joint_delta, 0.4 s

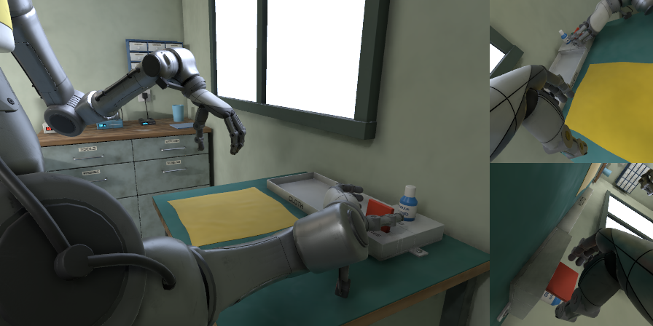R joints 12 28 -37 76 -4 14 -52, 692 -200 65, 99 -1 -15, 1 100 -2, 77, tips 11 4 134, 25 97 136, 6 97 135, -11 98 132. L joints 11 30 -30 127 31 -80 6, 505 143 139, 0 0 -100, -73 69 0, 77, tips 11 -5 134, 25 -97 135, 6 -98 135, -11 -98 131. Torso joints 856. Base. Camera 226 -582 320, 43 86 -28, 90 -44 0

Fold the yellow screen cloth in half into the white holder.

R420482537662462330529500t500500500i500500500m500500500r500500500 L482477489493429499538501t500500500m500500500r500501500 B500500500
